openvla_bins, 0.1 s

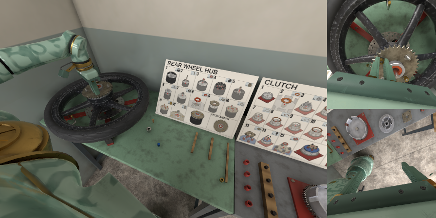R 522 251 16, 0 70 71, 82 40 -40, 110. L -327 -86 597, 0 71 70, -74 -48 48, 12. Base. Head 35 45. Camera 530, 0 -71 -71

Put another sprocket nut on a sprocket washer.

128 128 128 128 128 128 255 128 128 128 128 143 143 17 128 128 128 128 128
